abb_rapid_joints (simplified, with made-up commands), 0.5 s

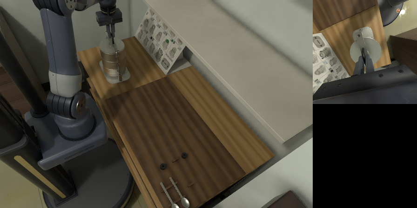R joints -44 23 82 0 75 -42, 370 304 254, 0 1 -100, -100 8 1, 8. Torso joints 453. Base. Camera 69 -564 907, 35 48 -80, 86 -51 7
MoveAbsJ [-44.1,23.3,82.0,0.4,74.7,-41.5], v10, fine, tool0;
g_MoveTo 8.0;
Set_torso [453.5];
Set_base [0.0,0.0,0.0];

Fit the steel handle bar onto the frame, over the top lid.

MoveAbsJ [-44.1,23.9,83.3,0.5,72.7,-41.6], v30, fine, tool0;
g_MoveTo 0.0;
